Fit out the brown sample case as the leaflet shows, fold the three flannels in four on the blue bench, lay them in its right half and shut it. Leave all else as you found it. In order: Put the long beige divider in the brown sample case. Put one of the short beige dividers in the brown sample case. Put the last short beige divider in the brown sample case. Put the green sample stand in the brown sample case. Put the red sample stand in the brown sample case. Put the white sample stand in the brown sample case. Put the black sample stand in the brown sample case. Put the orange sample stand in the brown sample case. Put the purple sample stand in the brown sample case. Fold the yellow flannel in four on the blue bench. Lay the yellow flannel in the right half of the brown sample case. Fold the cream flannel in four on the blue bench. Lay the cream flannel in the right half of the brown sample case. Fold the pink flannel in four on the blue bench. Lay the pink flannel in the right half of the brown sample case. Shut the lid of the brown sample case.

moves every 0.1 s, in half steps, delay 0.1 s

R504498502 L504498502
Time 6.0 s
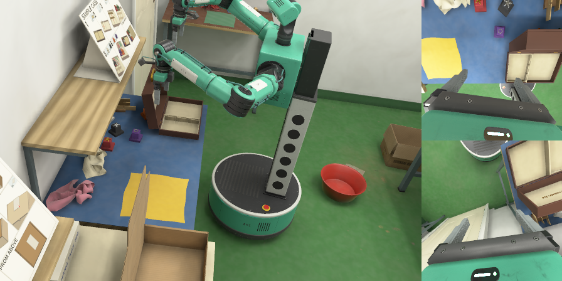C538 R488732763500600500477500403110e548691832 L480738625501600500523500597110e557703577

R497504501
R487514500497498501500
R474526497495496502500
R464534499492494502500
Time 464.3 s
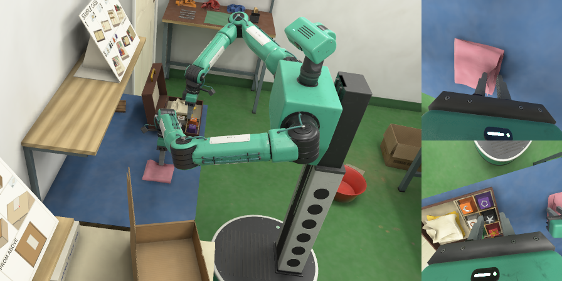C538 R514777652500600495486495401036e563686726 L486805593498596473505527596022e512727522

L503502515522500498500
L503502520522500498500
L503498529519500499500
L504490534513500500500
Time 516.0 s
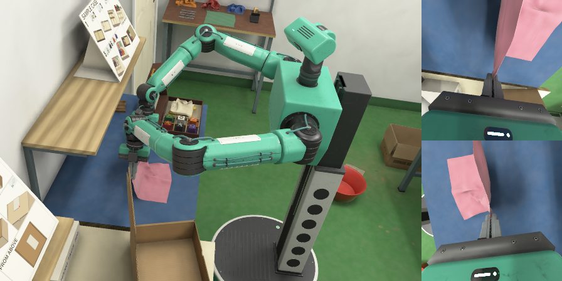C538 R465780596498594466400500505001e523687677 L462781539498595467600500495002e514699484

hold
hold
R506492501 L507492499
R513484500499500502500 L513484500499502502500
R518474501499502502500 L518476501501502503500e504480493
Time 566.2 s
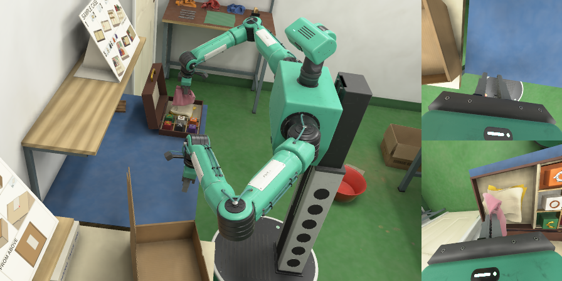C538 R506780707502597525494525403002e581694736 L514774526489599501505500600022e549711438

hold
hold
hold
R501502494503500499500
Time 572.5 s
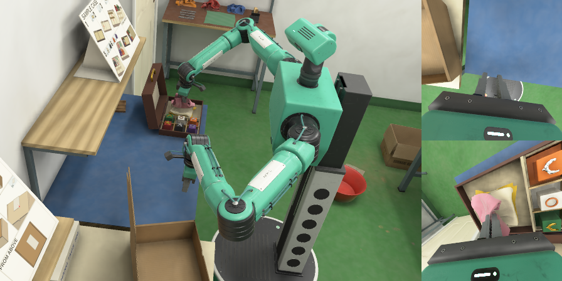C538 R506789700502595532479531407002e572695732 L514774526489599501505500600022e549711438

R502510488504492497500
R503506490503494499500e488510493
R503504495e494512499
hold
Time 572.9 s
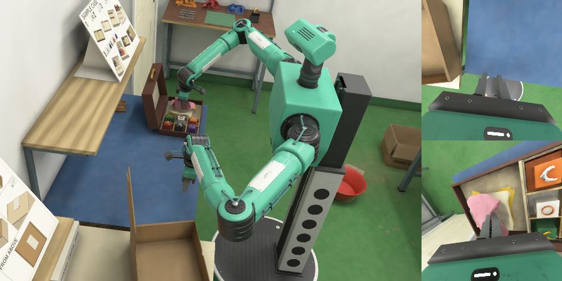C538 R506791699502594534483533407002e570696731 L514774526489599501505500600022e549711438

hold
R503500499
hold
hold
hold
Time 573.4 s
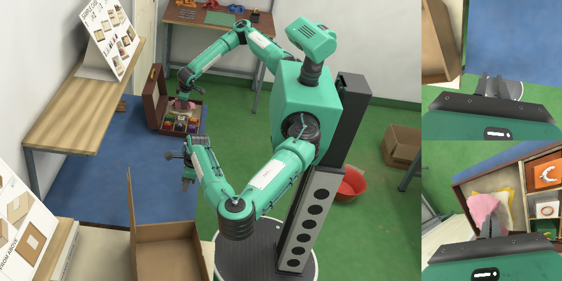C538 R506791698502594534483533407002e570697731 L514774526489599501505500600022e549710438

R502502496501498498500
R501506494502494496500
R500510491505490496500
R503514490505486496500
R503516490503486495500
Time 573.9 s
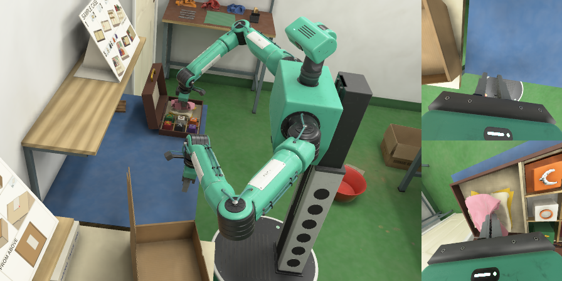C538 R505793697502593536489536407002e567698730 L514774526489599501505500600022e549710438

R503516490503486495500
R502512492502488496500
R501508494501492498500
R502504496501496498500
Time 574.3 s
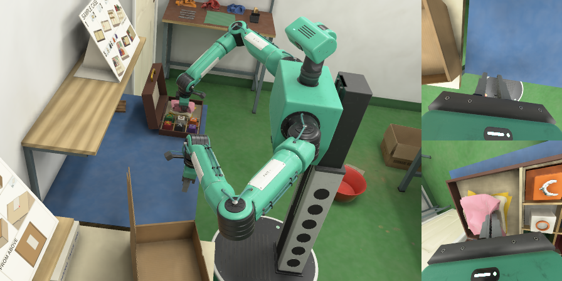C538 R506796696502593537498537407002e565699729 L514774526489599501505500600022e549710438

hold
hold
hold
R503496499500500500515
R502494496
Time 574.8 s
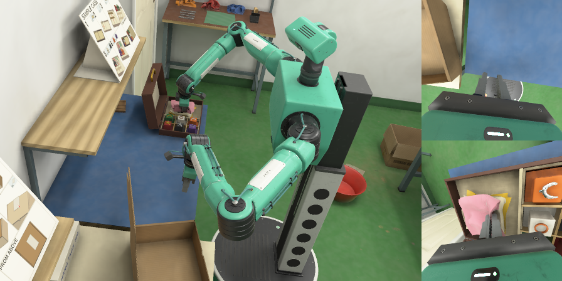C538 R506797695502593538500538407002e564699728 L514774526489599501505500600022e549710438

R502492496
R500494496
R502496496
hold
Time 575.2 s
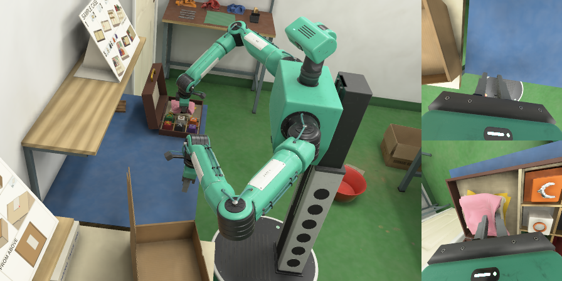C538 R506796695502593538500538407017e564699728 L514774526489599501505500600022e549710438

hold
hold
R502498496497500501500
R501498494495500502500
R500498491493500501500
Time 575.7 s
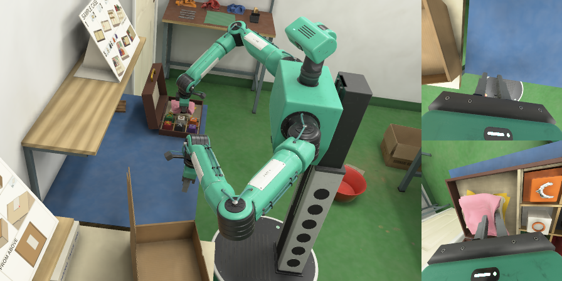C538 R506796694502593537500537407017e564699728 L514774526489599501505500600022e549710438

R501500489488500501500
R502500488487500502500
R503500486487500502500
R501500485486500501500
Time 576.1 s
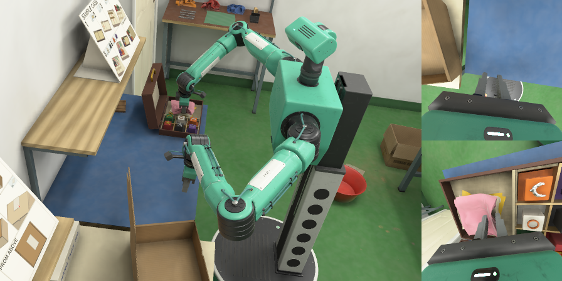C538 R506796692501595530500530405017e566699730 L514774526489599501505500600022e549710438

R501500485486500501500
R501498485486502501500
R501496485487502502500
R502494488487502502500
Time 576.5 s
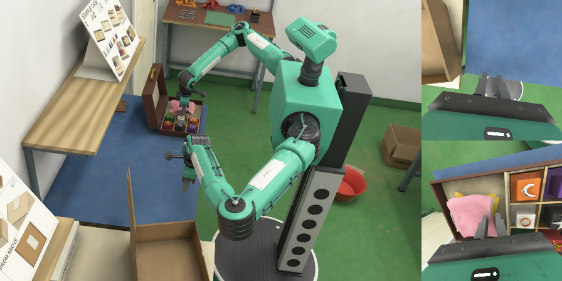C538 R506796689501598520499520402017e569700731 L514774526489599501505500600022e549710438

R504490488489502503500
R505474491491502504500
R504460493490502506500
R505458496492502507500
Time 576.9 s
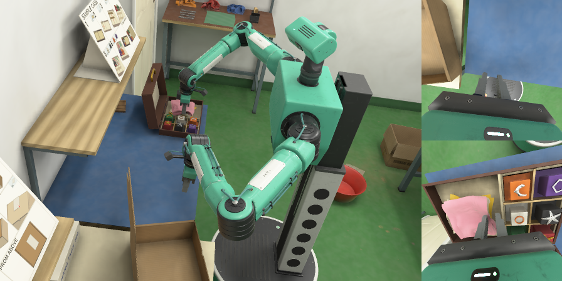C538 R506794686499599512498512401017e572699733 L514774526489599501505500600022e549710438

R506462497494502508500
R506462497496500507500
R507462499496500507500e521490507
R507462499496500507500e523486508
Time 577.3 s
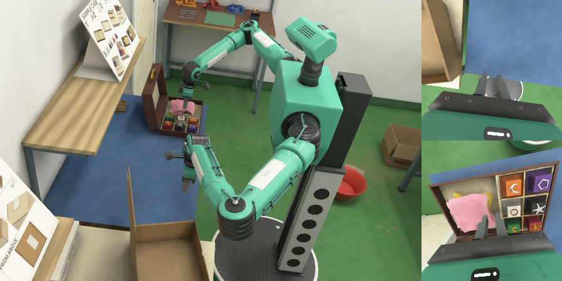C538 R507785686493600507496506400017e580697736 L514774526489599501505500600022e549710438

R507462499496500507500
R509462500496500507500
R509464500495502509500
R509466500496502507500
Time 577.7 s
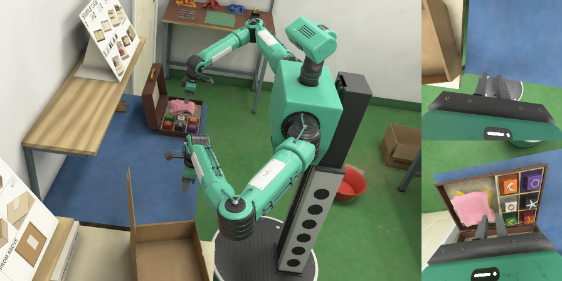C538 R508778686488599504496503400017e585696738 L514774526489599501505500600022e549710438

R508468502497500505500
R508474502497500505500
R506480501
R504488500499500502500
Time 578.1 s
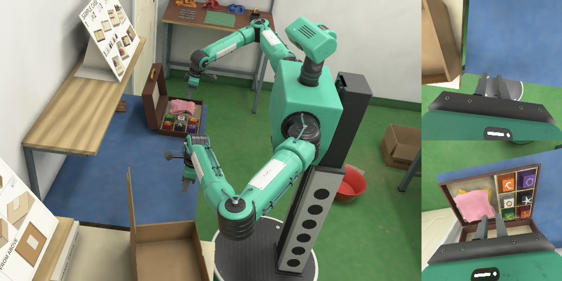C538 R510771686483599501495500400017e591696740 L514774526489599501505500600022e549710438

hold
hold
hold
R500498500 B499500500
R496498500 B497500500
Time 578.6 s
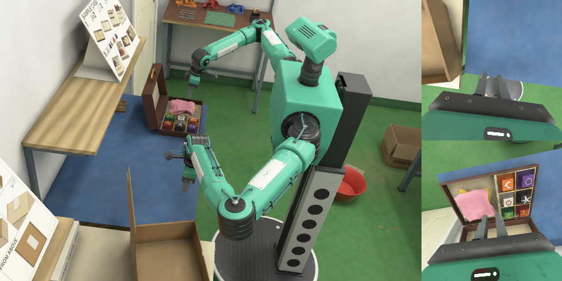C538 R510770686483598501495500400017e593696740 L514774526489599501505500600022e549710438

R493498501 B495500500
R491498500 B494500500
R487498500 B492500500
R481498501 B490500500
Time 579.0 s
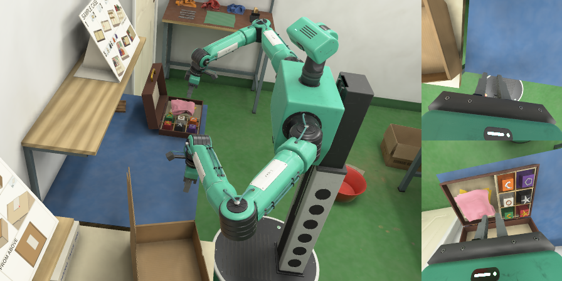C538 R510770686483598501495500400017e593695739 L516774526489599501505500600022e552710438

R478498502 B489500500
R477496501 B488500500
R475498500 B486500500
R474498502 B485500500
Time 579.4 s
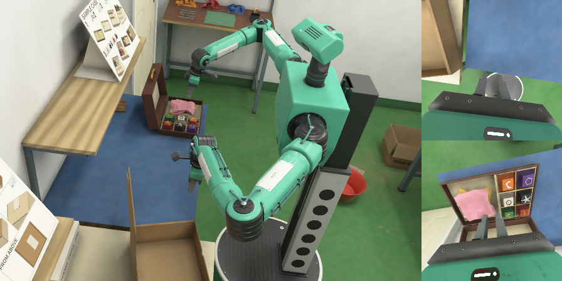C538 R510770686483599501495500400017e594695738 L521774525489599501505500600022e557710437

R472498501 B485500500
R470498500 B484500500
R470498502e470490488 B484500500
R470498502 B484500500
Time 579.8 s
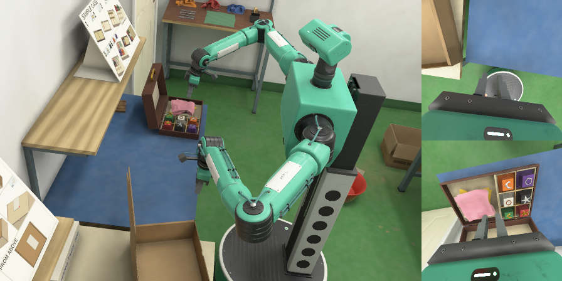C538 R510770686483599501495500400017e595695736 L527774525489599501505500600022e562710437

R470496500 B484500500
R472498501 B484500500
R472498501 B484500500
R474498502 B485500500
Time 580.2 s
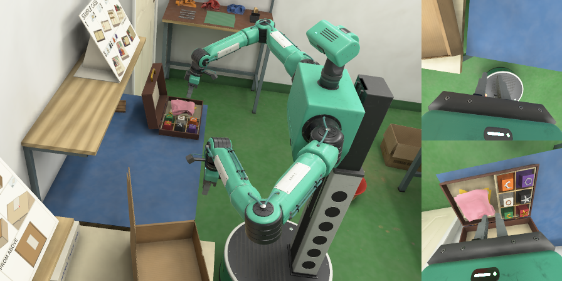C538 R510770686483599501495500400017e597693732 L534774525489599501505500600022e571710436

R475498500 B486500500
R477498501 B488500500
R478498502 B489500500
R481498501 B490500499
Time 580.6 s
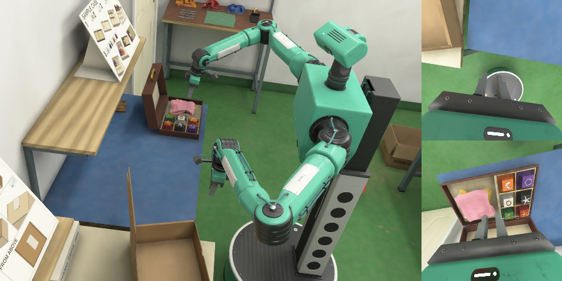C538 R510770686483599501495500400017e598693730 L540774524489599501505500600022e576710436

R487498500 B492500500
R491496500 B494500500
R493498501 B495500500
hold
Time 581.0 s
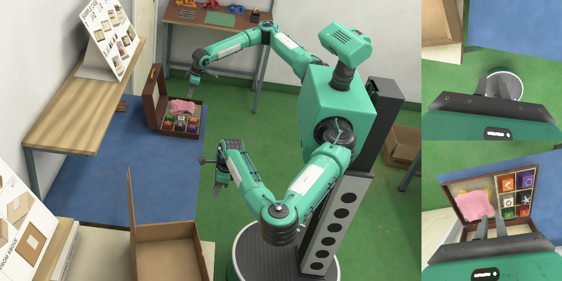C538 R510770687483598501495500400017e599693729 L543774524489599501505500600022e579710436

R501498498
hold
hold
hold
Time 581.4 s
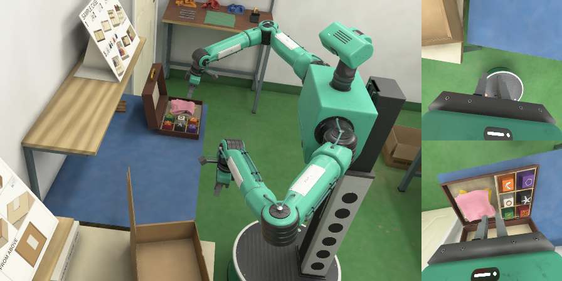C538 R510770686483598501495500400017e599693729 L544774524489599501505500600022e579710436

hold
hold
hold
Re496506498 Le497506501
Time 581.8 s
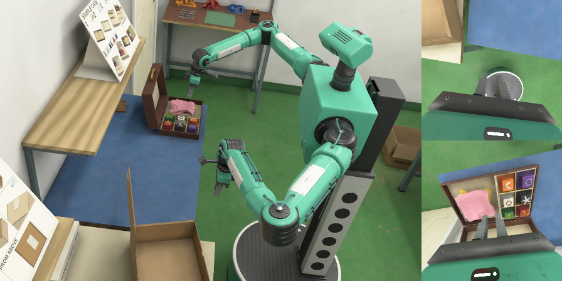C538 R510770686483598501495500400017e599693729 L544774524489599501506500600022e579710436

R501496498
Re498516499 L503496499e497512501
Re500518500 Le497516501
Re500522500 Le497520501
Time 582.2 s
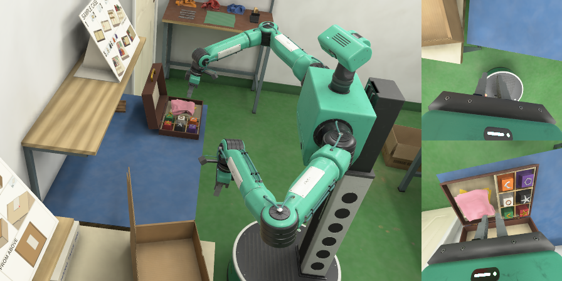C538 R510770686483598501495500400017e600695729 L544774524489599501505500600022e579711436

Re500522500 Le497518501
Re500526500 Le497522501
Re501526498 Le497524501
Re501528498 Le497524501
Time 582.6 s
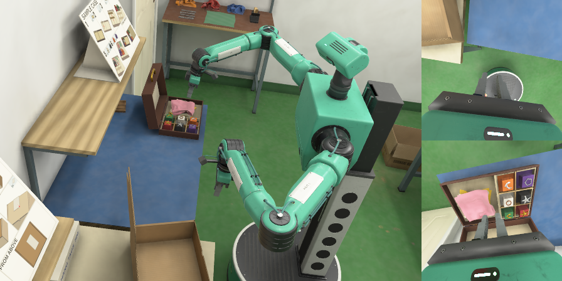C538 R510770686483598501495500400017e601700729 L544774524489599501505500600022e579716436

Re501530498 Le497526501
Re499532497 Le496528503
Re499532497 Le496528503
Re499532497 Le496526503
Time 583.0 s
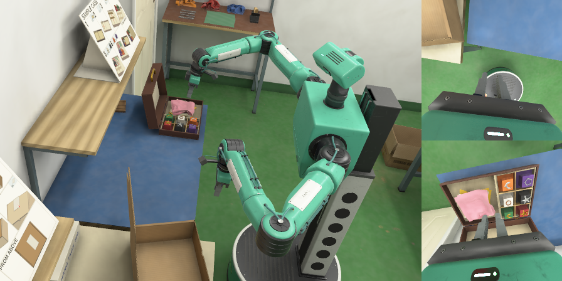C538 R510770686483598501495500400017e602706729 L544774524489599501505500600022e579721435

Re499530497 Le496526503
Re497528496 Le496526503
Re497528496 Le495526504
Re496526498 Le495524504
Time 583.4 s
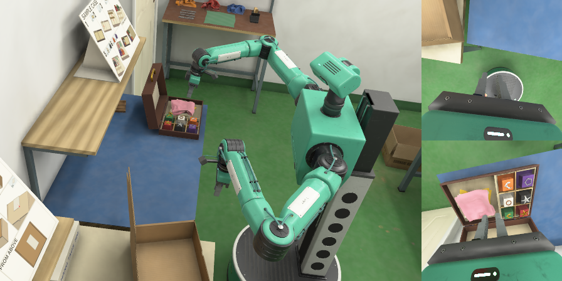C538 R510770686483598501495500400017e602714729 L544774524489599501505500600022e579728436

Re495522497 L503500499e496520503
Re496520495 Le496518503
Re496522495 Le496520503
Re496518495 Le495516504
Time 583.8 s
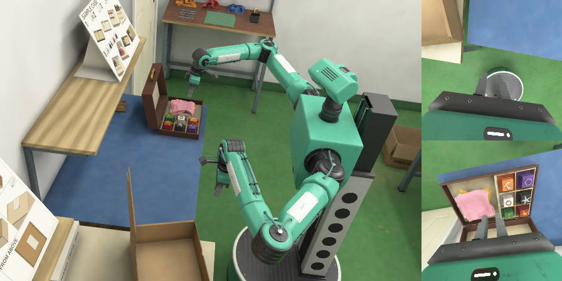C538 R510770686483598501495500400017e602719729 L544774524489599501505500600022e578732436

hold
R503500499e496508498 Le496508503
Re496506498 L501502498
hold
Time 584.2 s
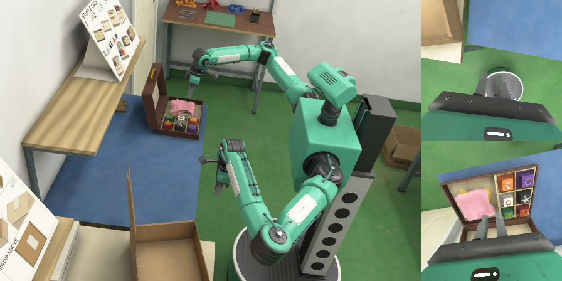C538 R510770686483598501495500400017e602720729 L544774524489599501505500600022e578733436

hold
L503498499
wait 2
R500494500499504502510
R497486501497510501500
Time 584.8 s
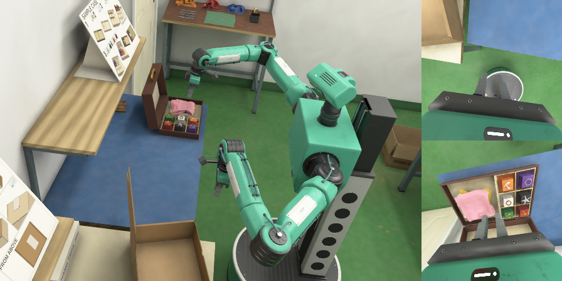C538 R510770686483598501495500400017e602721729 L544774524489599501505500600022e578734436

R496478500496514503500
R494472499496518503500
R493470501496522503500
R490468501495522504500
